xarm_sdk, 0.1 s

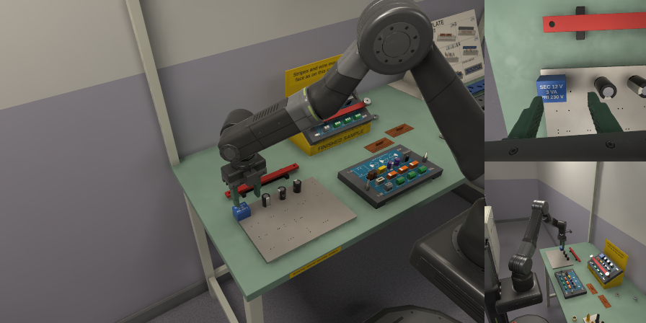R 491 407 64, 0 -1 -100, 4 -100 1, 56. Base. Camera -99 684 693, 72 -33 -61, -48 -88 -8
arm.set_servo_cartesian([490.8, 407.0, 64.3, 179.7, 0.1, 2.1])
arm.set_gripper_position(436)
base.move(0.0, 0.0, 0.0)

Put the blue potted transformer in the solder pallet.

arm.set_servo_cartesian([494.7, 426.6, 51.5, 180.0, 0.2, 0.7])
base.move(0.0, 0.1, 0.0)
